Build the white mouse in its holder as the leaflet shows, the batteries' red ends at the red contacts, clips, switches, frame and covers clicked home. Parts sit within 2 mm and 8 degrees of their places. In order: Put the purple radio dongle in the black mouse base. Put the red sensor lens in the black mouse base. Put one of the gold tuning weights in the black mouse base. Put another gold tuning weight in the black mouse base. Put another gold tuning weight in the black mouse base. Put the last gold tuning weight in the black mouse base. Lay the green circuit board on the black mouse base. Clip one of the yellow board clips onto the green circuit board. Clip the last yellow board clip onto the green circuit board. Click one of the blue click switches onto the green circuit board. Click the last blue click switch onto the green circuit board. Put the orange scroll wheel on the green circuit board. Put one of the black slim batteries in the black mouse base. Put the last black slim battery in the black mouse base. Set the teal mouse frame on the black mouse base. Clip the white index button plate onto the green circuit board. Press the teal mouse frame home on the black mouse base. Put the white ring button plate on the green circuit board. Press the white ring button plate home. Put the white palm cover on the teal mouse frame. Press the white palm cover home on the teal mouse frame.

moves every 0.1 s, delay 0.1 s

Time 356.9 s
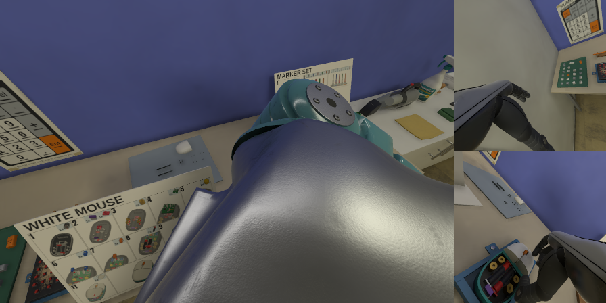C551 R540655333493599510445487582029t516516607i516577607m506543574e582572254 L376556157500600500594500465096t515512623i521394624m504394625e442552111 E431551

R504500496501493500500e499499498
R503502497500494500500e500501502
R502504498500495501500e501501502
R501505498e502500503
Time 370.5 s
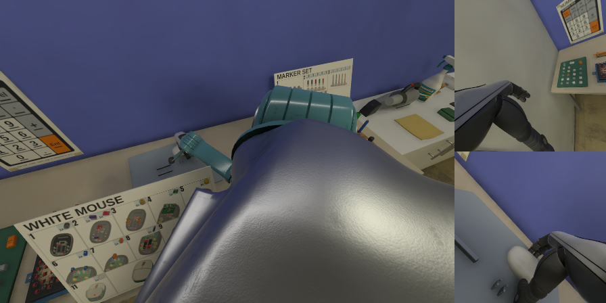C551 R450660381490598518452479585062t515511610i522588626m503588626e524614307 L376556157500600500594500465096t515512623i521394624m504394625e442552111 E431551

hold
R501495499i499493499
R502487498
R501479500i499494500m500486497
R502478499500499500500t499506498
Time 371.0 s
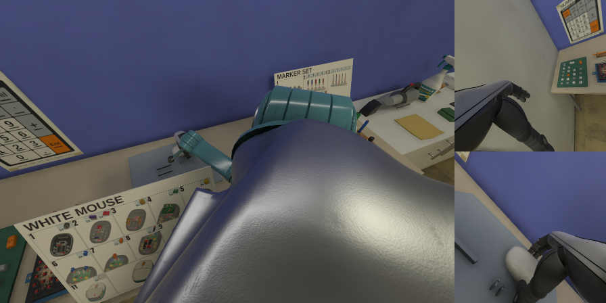C551 R451658381490598518452480585062t516509611i521586625m503585626e525614307 L376556157500600500594500465096t515512623i521394624m504394625e442552111 E431551

R508480495500496500500i500494500
R517483490500492500500
R530486482500486500500
R540487474499480500500
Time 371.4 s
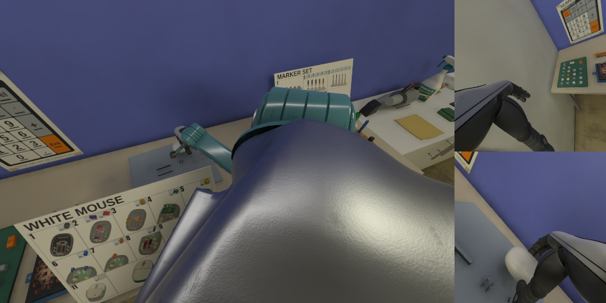C551 R454649379489598517447479582061t516509611i521586625m503585626e532613308 L376556157500600500594500465096t515512623i521394624m504394625e442552111 E431551

R547487470499477500500
R550487468499476500500e580454510
R551488467499475499500
R550489467499475499500
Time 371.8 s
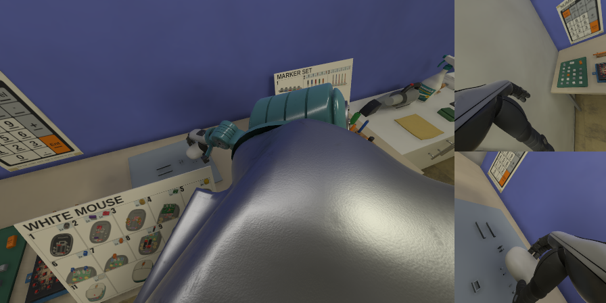C551 R473644366485598513424480562061t516509611i521586625m503585626e563600311 L376556157500600500594500465096t515512623i521394624m504394625e442552111 E431551

R545492470499477500500e550430513
R540495473499480500500e535437510
R536498477500482500500e524453501
R533500481500484499500e516479483
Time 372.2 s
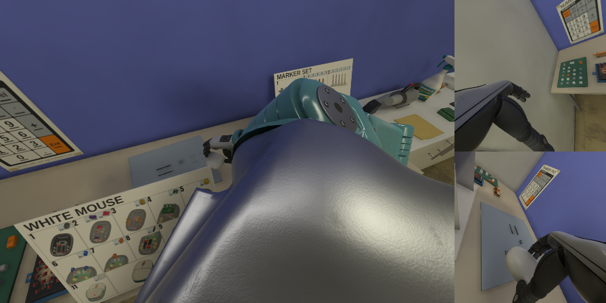C551 R493640353482598507407481533061t516509611i521586625m503585626e585572315 L376556157500600500594500465096t515512623i521394624m504394625e442553111 E431551

R530500483500486499500e511498469
R527500482499487500500e508505465
R531502479499484500500e505509461
R541504474500479500500e501514453
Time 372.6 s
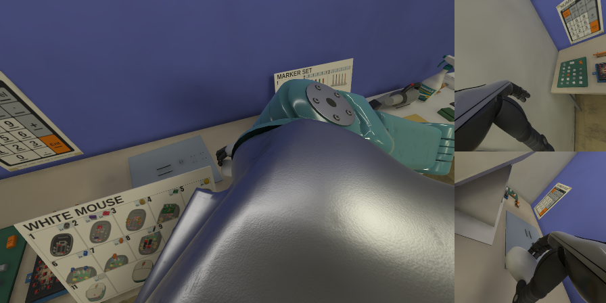C551 R506640345482598503402482512061t516509611i521586625m503585626e591568304 L376556157500600500594500465096t515512623i521394624m504394625e442552111 E431551

R548506469500476500500e496517452
R550508466500475499500e497508464
R546509469500477499500
R538510476500481499500
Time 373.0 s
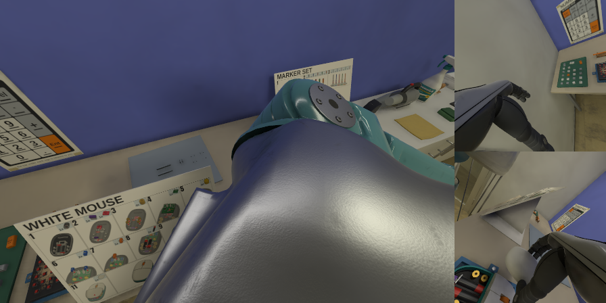C551 R525642332482598498404482480061t516509611i521586625m503585626e590573286 L376556157500600500594500465096t515512623i521394624m504394625e442552111 E431551

R527514484499487499500
R513518492499493499500
R504516497
hold
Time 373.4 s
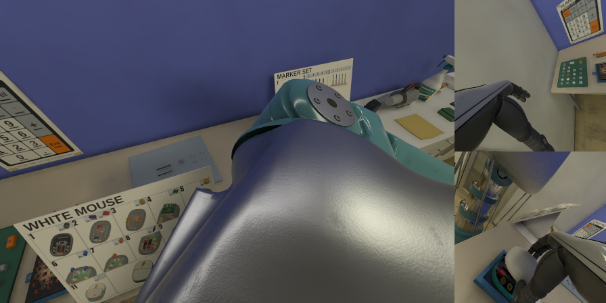C551 R537648325482598494410481461061t516509611i521586625m503585626e591572284 L376556157500600500594500465096t515512623i521394624m504394625e442552111 E431551

R500502500500500499500
hold
hold
hold
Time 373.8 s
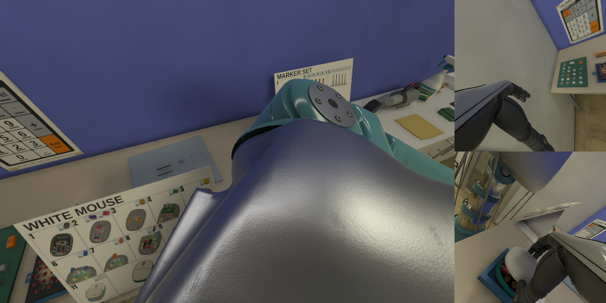C551 R537650324483598494410482461061t516509611i521586625m503585626e590573284 L376556157500600500594500465096t515512623i521394624m504394625e442552111 E431551

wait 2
R501502501501500499500
R502505502502499499500
R501507501
R500507500501500500500
